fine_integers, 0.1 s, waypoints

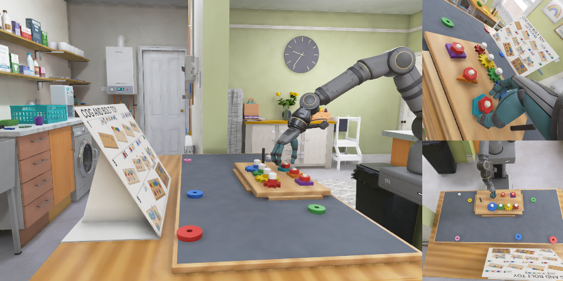R 575 -8 61, -1 -1 -100, 93 36 -1, 44, tips 13 11 104, 17 67 105, 4 69 105. Base. Camera 913 880 265, -10 -98 -14, -100 10 1
57502,-834,6147,17771,25899,-243,4409,1273,1125,10409,1741,6733,10489,369,6855,10481,0,0,0

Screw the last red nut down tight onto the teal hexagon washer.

57559,-784,6195,14919,27620,21,4427,1287,1042,10401,1738,6759,10490,364,6862,10478,-28,-9,-1
